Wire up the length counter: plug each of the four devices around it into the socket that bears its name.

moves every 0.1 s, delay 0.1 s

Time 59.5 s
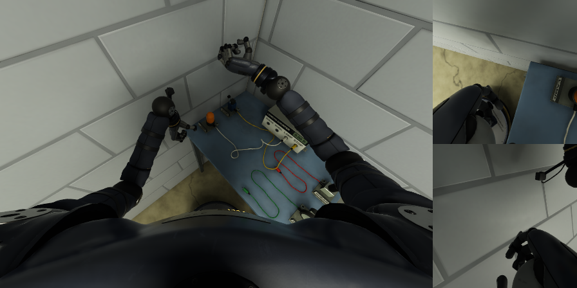C562 R516567382482453587402516488016t517525606i517569608m506543575r490541566l479539560e597603283 L470643341568573510573432500038t515489613i515417615m507456574r490460566l479461559e427622268 E500562

R553572493457516550500e501526453
R552575485460518550500e501521453
R549576477462521548500e501516454
R546576469466523546500e501511455
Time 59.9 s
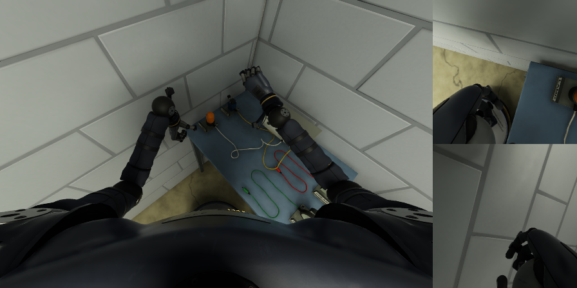C562 R541599380516518597419446523016t517525606i517569608m506543575r490541566l479539560e598613263 L470643341568573510573432500038t515489613i515417615m507456574r490460566l479461559e427622268 E500562

R543573462469525543500e502508456
R540569456472527540500e502505458
R536564452475528536500e502502460
R533558449478528532500e502499462
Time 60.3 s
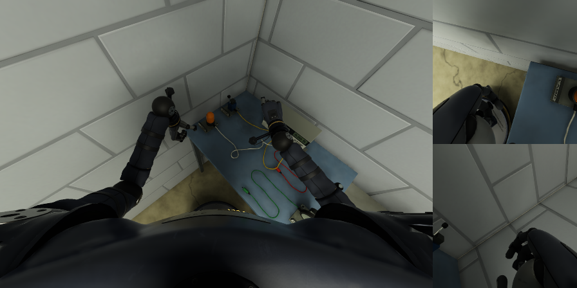C562 R559633363515571568480434573016t517525606i517569608m506543575r490541566l479539560e600617244 L470643341568573510573432500038t515489613i515417615m507456574r490460566l479461559e427622268 E500562

R530551447480529528500e502498465
R527545447482528523500e501496468
R523539449484527519500e501495472
R520532451486525516500e501494475
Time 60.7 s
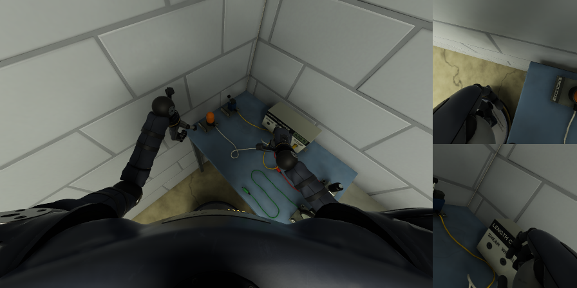C562 R572657339502592539537463585016t517525606i517569608m506543575r490541566l479539560e601616228 L470643341568573510573432500038t515489613i515417615m507456574r490460566l479461559e427622268 E500562

R517526455488523513500e501494478
R515521460490521510500e501494481
R512517465492518508500e501495485
R509513471493514506500e501496488
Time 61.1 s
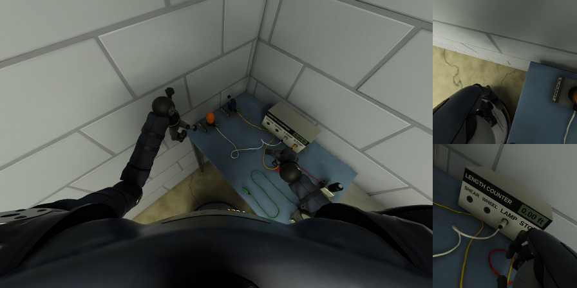C562 R580670319492597523570489570016t517525606i517569608m506543575r490541566l479539560e601613218 L470643341568573510573432500038t515489613i515417615m507456574r490460566l479461559e427622268 E500562

R507509477495511504500e501497491
R505506484496508502500e500498494
R503503492498504501500e500499497
R500501497e500499499
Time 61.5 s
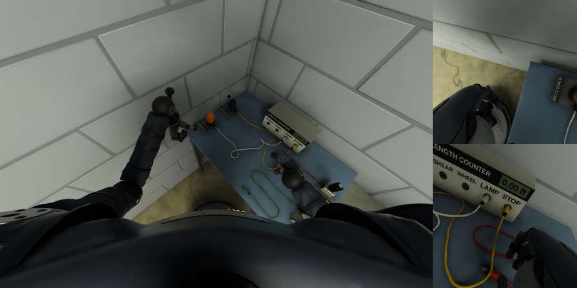C562 R583674308489598517582499557016t517525606i517569608m506543575r490541566l479539560e602611213 L470643341568573510573432500038t515489613i515417615m507456574r490460566l479461559e427622268 E500562

hold
hold
hold
R500504501t500501500i500498499
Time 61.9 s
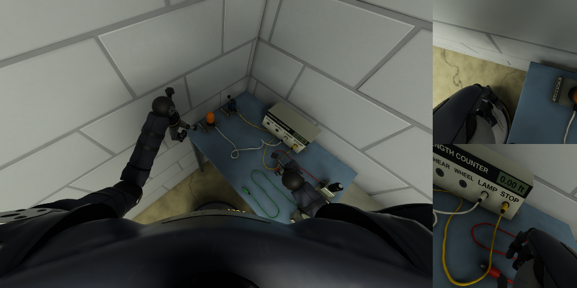C562 R583674307489598517582500557016t517525606i517569608m506543575r490541566l479539560e602611213 L470643341568573510573432500038t515489613i515417615m507456574r490460566l479461559e427622268 E500562

R500510501t500505499i501495498m500500498r500500498l500500498
R500517502499500500500t500502500i500498500m500500499r500500499l500500499
R499521502t501505499i501495499m500500498r500500498l500500498
R499521502t500499500i500499500m500500501r500500501l500500501
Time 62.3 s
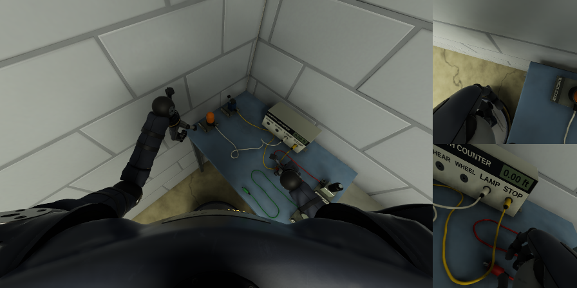C562 R583680308489598516582500557012t517528606i517566607m506543573r490540565l478539559e600613214 L470643341568573510573432500038t515489613i515417615m507456574r490460566l479461559e427622268 E500562

R499518501t500499501i500501501
R500512500
R500508499
Rt500499501
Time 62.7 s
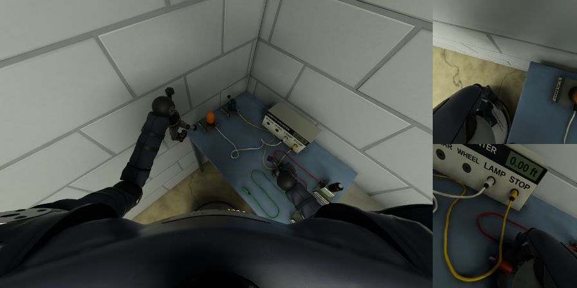C562 R583686308489598516582500557012t517528606i518566607m506543574r490540566l478539560e598615215 L470643341568573510573432500038t515489613i515417615m507456574r490460566l479461559e427622268 E500562

R501506500t500503501i500496501
Rt500504501
Ri500496501
Ri500495501
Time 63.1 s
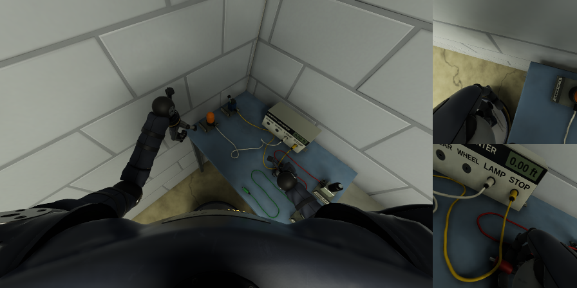C562 R583686309489598516582500557009t517530606i518563607m506543574r490540566l478539560e598615215 L470643341568573510573432500038t515489613i515417615m507456574r490460566l479461559e427622268 E500562

Rt500503501
Ri500495501
Rt500500501i500498500
Rt500502499i500497498m500500499r500500499l501500499
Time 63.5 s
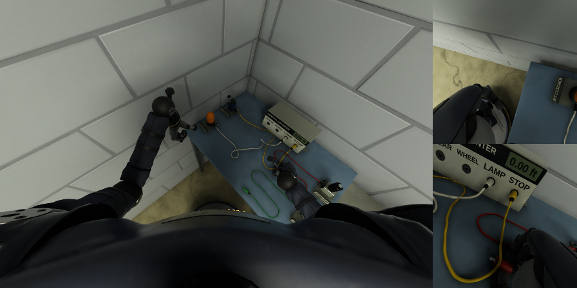C562 R583685309489598517582500557005t518532606i518560608m506543574r490540566l478539560e598615215 L470643341568573510573432500038t515489613i515417615m507456574r490460566l479461559e427622268 E500562

Rt500506497i501493496m500500497r500500497l501500497
Rt501509496i502491495
Rt501508497i502491496m500500497r500500497l501500497
Ri502491497m500500497r500500497
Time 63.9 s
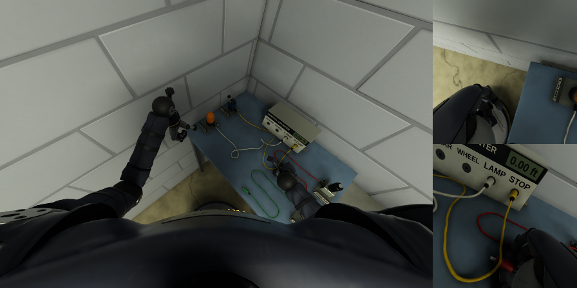C562 R583686309489598516582500557002t518534604i519559606m506543571r490540563l479539557e597615215 L470643341568573510573432500038t515489613i515417615m507456574r490460566l479461559e427622268 E500562

Rm500500497l500500498
Rm500500497r499500497l500500498
hold
Rm500500497r500501497l500501498
R500504498
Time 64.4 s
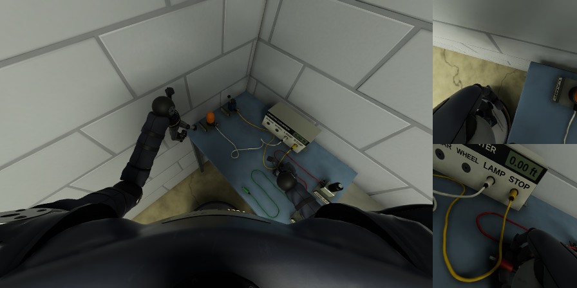C562 R583686309489598516583499556002t519534604i520559606m506543567r490540560l479539554e597615215 L470643341568573510573432500038t515489613i515417615m507456574r490460566l479461559e427622268 E500562

R502502496m500500497r500501498l500501498
R504500493
R507498489e509492493
R508493487t500507497i500490496m500501499r500501499l500501499e511489491
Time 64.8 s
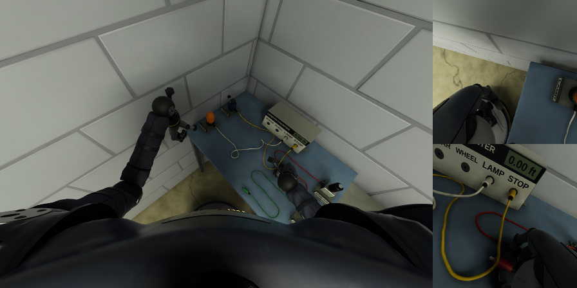C562 R584686307489598516582500557002t518534605i520559607m506544564r490541557l478541552e598614213 L470643341568573510573432500038t515489613i515417615m507456574r490460566l479461559e427622268 E500562

R508487489t500506498i500491496e511488490
R505481493500501501500t500502499i501494497m500501499e509490493
R501476499500503502500t500501499i501495497r499501499e507494497
R496473506500506503500e502500503
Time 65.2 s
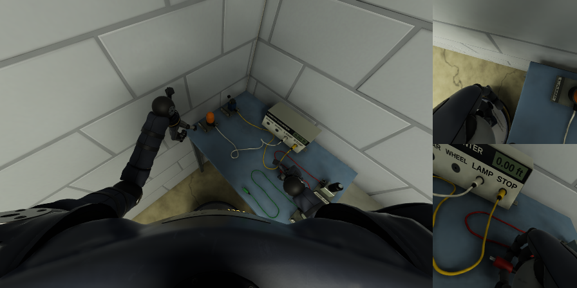C562 R586681303489598516583501556003t518534605i518559608m506545563r490542556l478542551e602610210 L470643341568573510573432500038t515489613i515417615m507456574r490460566l479461559e427622268 E500562

R494472512501509504500
R492473517501512506500
R490475519501514508500
R489479521501516509500
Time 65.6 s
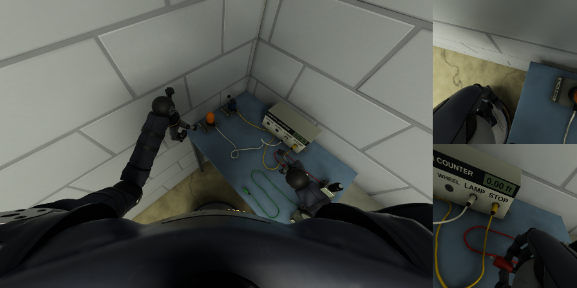C562 R584669307484597519589505545003t518534605i518560608m506545562r490543556l478542551e601612212 L470643341568573510573432500038t515489613i515417615m507456574r490460566l479461559e427622268 E500562

R489483522501516508500
R488489524501516508500e477519528
R487495525501516508500e476517530
R487498526501516509500
